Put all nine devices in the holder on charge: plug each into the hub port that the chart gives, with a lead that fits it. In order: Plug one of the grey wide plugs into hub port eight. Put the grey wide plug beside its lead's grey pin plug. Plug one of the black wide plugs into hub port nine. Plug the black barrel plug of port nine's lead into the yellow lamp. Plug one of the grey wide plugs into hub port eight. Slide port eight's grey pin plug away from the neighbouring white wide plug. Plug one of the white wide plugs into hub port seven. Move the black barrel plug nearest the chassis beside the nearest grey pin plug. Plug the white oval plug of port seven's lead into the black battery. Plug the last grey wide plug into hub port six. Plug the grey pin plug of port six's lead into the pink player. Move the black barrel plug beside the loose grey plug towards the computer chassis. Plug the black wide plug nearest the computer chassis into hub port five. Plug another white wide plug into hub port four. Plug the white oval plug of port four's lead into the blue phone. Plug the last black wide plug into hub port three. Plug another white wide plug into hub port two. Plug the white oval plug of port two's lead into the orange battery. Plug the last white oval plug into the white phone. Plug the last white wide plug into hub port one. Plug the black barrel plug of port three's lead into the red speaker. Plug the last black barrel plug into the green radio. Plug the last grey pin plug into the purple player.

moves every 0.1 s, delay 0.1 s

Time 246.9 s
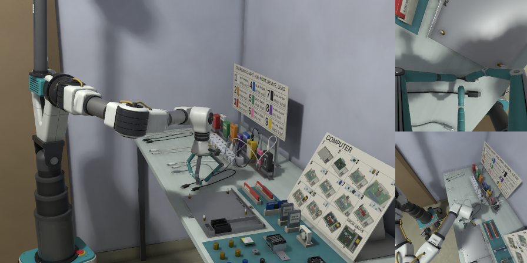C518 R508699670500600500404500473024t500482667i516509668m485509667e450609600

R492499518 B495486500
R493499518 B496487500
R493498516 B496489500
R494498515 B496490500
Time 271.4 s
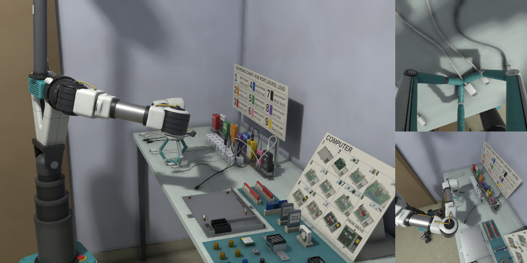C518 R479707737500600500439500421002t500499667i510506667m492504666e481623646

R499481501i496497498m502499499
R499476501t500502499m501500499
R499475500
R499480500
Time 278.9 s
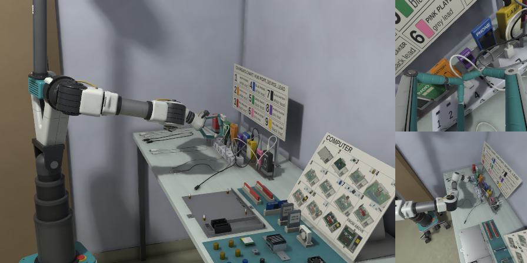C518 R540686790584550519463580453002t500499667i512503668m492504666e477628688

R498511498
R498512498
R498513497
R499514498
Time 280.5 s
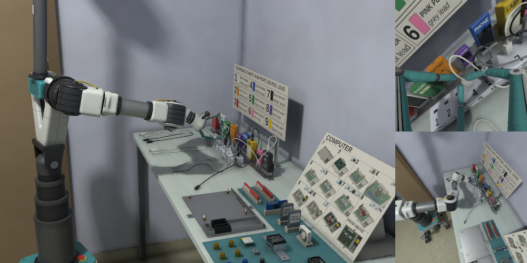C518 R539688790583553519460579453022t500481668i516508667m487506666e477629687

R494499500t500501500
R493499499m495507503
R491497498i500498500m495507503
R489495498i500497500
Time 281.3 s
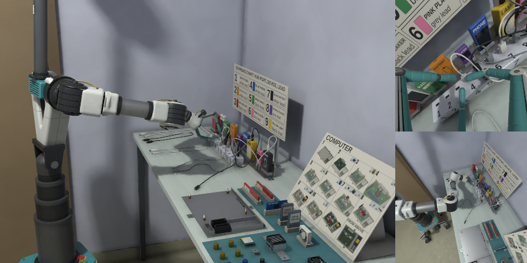C518 R534685789583553519461579452027t500482668i516509668m482513669e478628686

R485482496
R487475493500500500500
R485469483499500504500
R482468473497500509500
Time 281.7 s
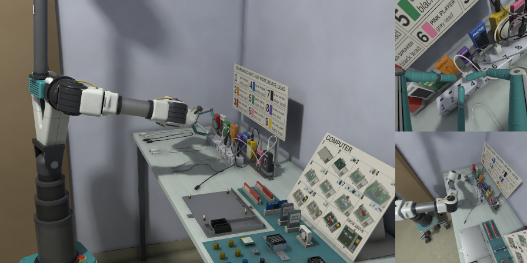C518 R530680788583552520461579452024t500482668i516509668m484509668e479626685

R479473465494498514500e511474467
R479482461491496518500
R481490462489495519500
R482497463488494520500
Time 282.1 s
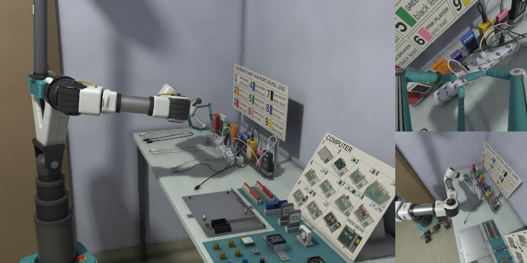C518 R523673776573566518451569447024t500482668i516509668m484509668e482619675

R483501465488493521500
R484503467489493521500
R485505468489492521500
R485507469489492521500
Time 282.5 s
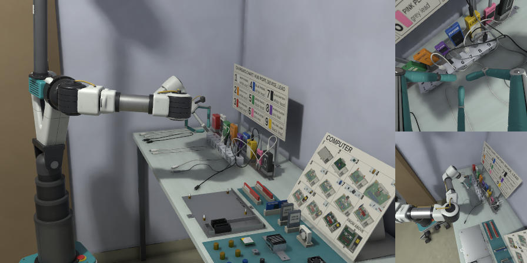C518 R517675765555582513442549435024t500482668i516509668m484509668e484614665

R485508469490491521500
R485510469491491521500
R485512469492490521500
R485514469492490521500
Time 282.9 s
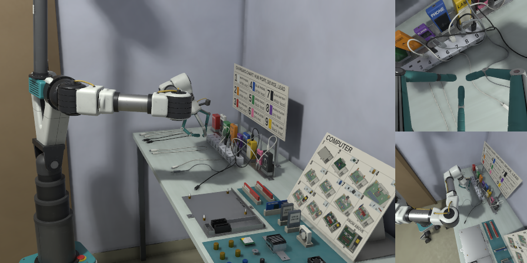C518 R511679754534594508440528425024t500482668i516509668m484509668e484611657

R484517468492489520500
R483520467493489520500
R482524467494489518500
R481527468496490514500
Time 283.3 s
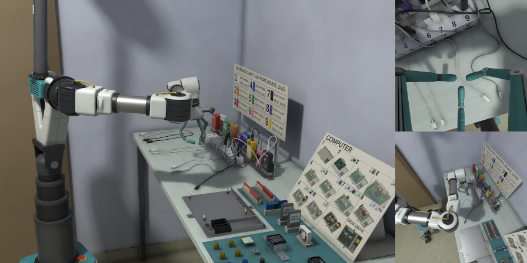C518 R504685743511599503446508416024t500482668i516509668m484509668e483612651

R483526475497493509500
R485523482
R491514491
hold
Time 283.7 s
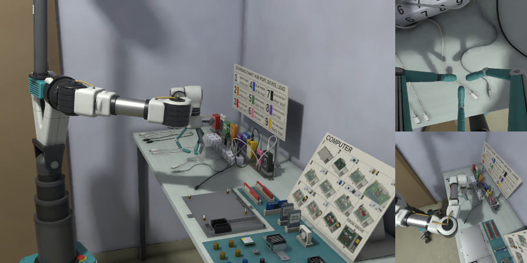C518 R499694735500600500452501412024t500482668i516509668m484509668e482615645

hold
hold
R498499500
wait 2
R491501497500497500500e499499494
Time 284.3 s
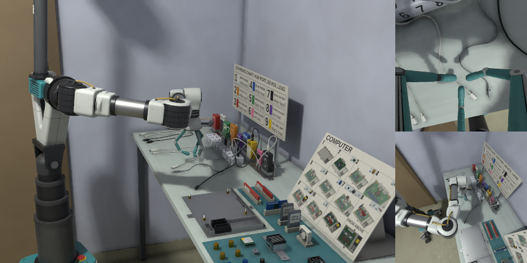C518 R498695734500600500452500412024t500482668i516509668m484509668e482616644

R481503494500492500500e499498492
R470506490500486500500
R462510487500483500500
R462515487500486500500
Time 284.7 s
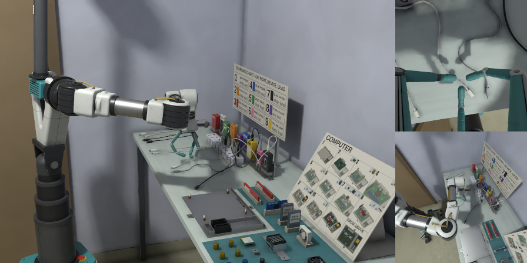C518 R492697732500600500461500408024t500482668i516509668m484509668e482615642

R466519487500491500500
R475521491
R485520495
R492516498
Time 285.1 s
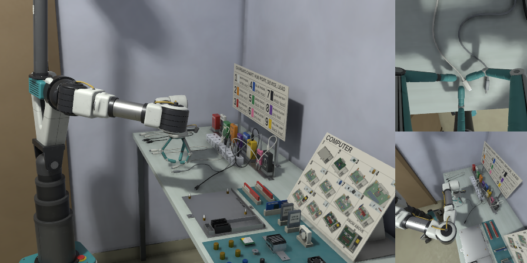C518 R482703729500600500471501404024t500482668i516509668m484509668e481618638

R496511500
R498506500
R499503500
hold
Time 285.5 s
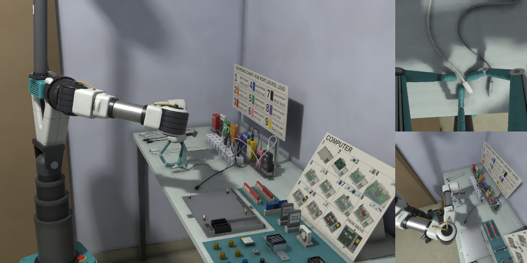C518 R481707728500600500471500404024t500482668i516509668m484509668e480620638

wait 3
Rt500505500i496497500m504497500
hold
Rt500505500i496497500m504497500
Rt500504500i495498500m505498500
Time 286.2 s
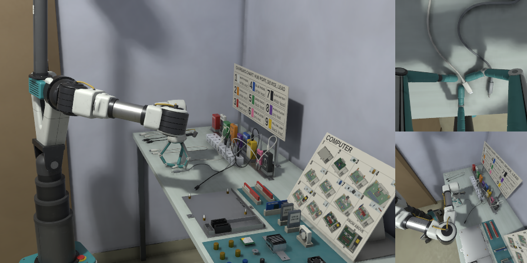C518 R481707728500600500471501404016t500486667i513507668m487507668e480620637

Rt500504501i495498500m505498500
Rt500504501i500501500m501500500
Rt500505500m500501499
Rt500505500
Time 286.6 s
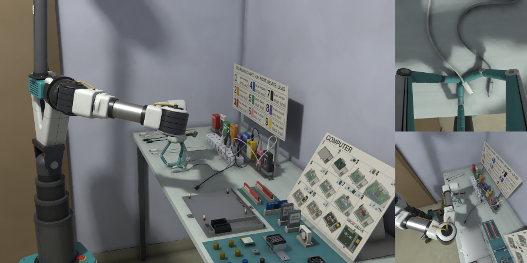C518 R481707728500600500471500404009t500491668i511506668m490505668e480620637

Rt500502500i499500499m501500499
Rt500500499i496498498m504498498
Rt500502497i493496496m507496496
R498500500
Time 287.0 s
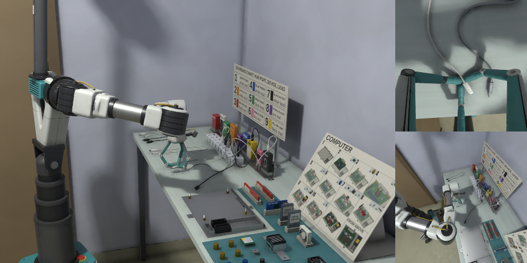C518 R481707728500600500471500404008t500495667i512507668m489506667e480620637

Rm506497497
hold
R499500500i494497498
hold
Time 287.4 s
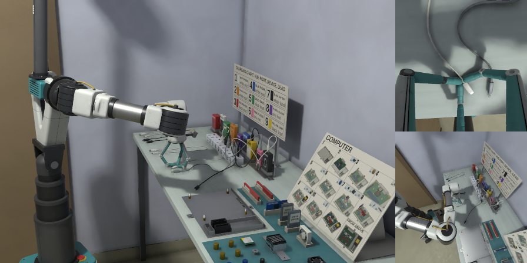C518 R481707728500600500471500404004t500496665i510505666m492503666e480620637

R499501500
hold
hold
R499500500
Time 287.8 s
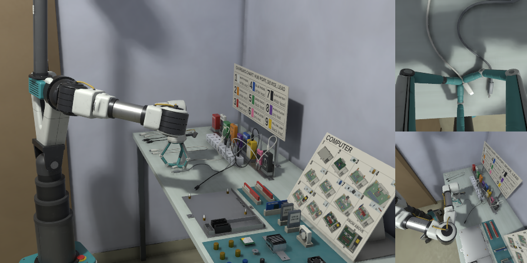C518 R481708728500600500471500404003t500496665i510505666m492503666e480620637

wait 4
Rt500502500i495498498m504500499
hold
hold
hold
R499495500
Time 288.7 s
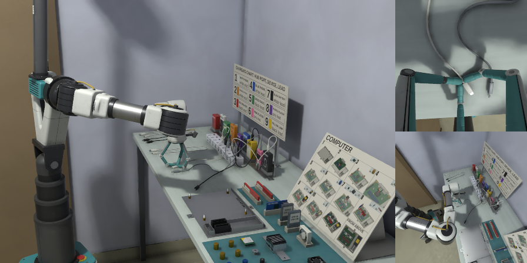C518 R481708728500600500471500404003t500496666i510505666m492503666e480620637

R499491500
R499485500
R498481500
R498476501
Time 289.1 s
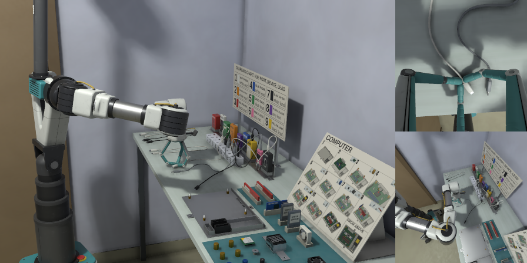C518 R481705728500600500471500404003t500496666i510505667m492503666e480620637

R499475501
R499480501
hold
hold
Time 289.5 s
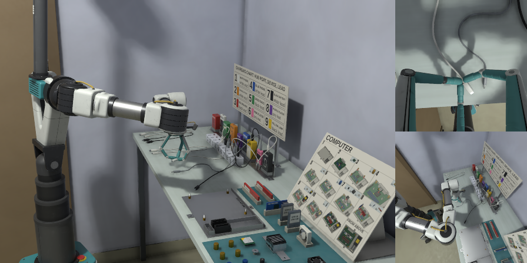C518 R481698728500600501471501404004t500496666i510505667m492503666e480617637

hold
hold
R508489498
R517478495
R529465492501501498500
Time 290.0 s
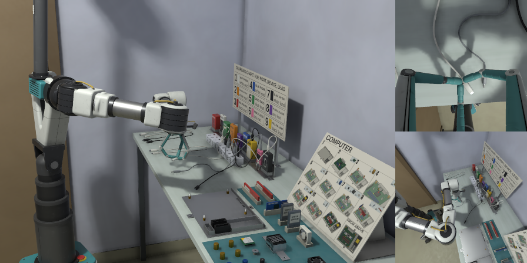C518 R481697728500600500471500404003t500496666i510505667m492503666e481616637

R536458491502502495500
R541453492503505490500
R543452494505507485500
R543454498506509482500e496485485
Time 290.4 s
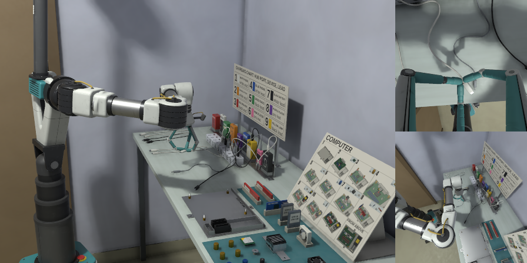C518 R493685726505600502469504405003t500496666i510505667m492503666e480612633

R542456500507509480500
R541459503508510480500
R540461505509509480500
R538464507510509480500
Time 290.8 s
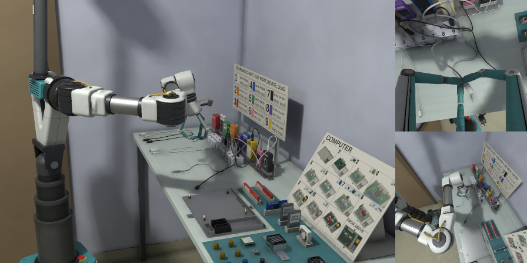C518 R509671726526596508462518409003t500496666i510505667m492503666e479607629

R538466509510509480500
R537468511511509480500
R538471513511509480500t500502499i494497497m505499498
R538473515512508480500
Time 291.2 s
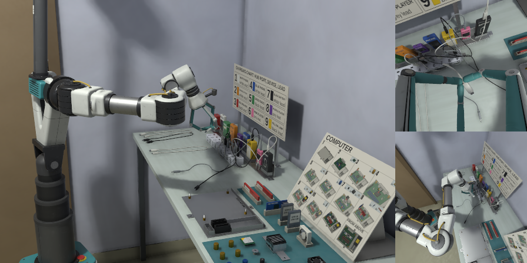C518 R523659729547587514458536417003t500497666i510505667m492503666e478607628

R538476517512507480500m505498498
R539480520513507480500
R539484524513507480500e503510510
R540490528514506480500t500503499
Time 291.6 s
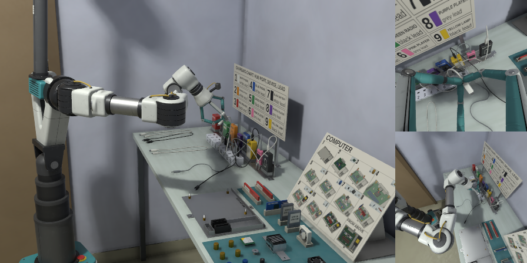C518 R538651734566573520461555426003t500497666i510505667m492503666e479609630

R539497532514506481500
R537506536514505481500
R535515540514504481500
R533523544514504481500
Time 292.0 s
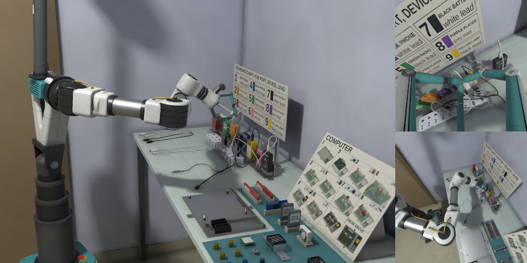C518 R552648744581554524470573439003t500497666i510505667m492503666e481614637

R531528546514503481500
R527531545511502485500
R523530541507500489500
R517524533
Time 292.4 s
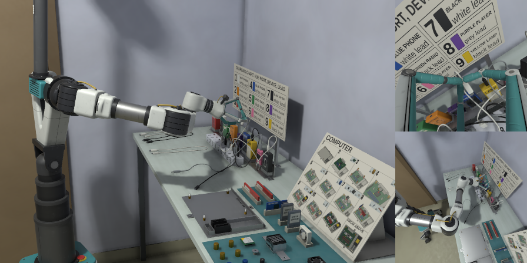C518 R564655759590533527483586451003t500497666i510505667m492503666e482625650

R512518524
R506510514501500498500
hold
hold
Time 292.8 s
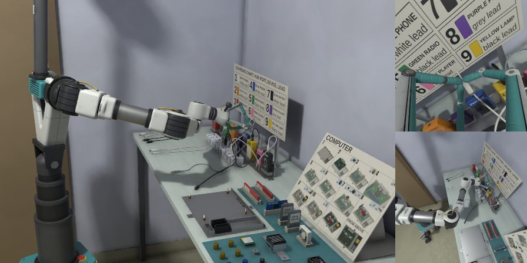C518 R569662768592528528488588454003t500497666i510505667m492503666e481631660

hold
hold
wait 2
R498498500501500499500
R496498500504501497500
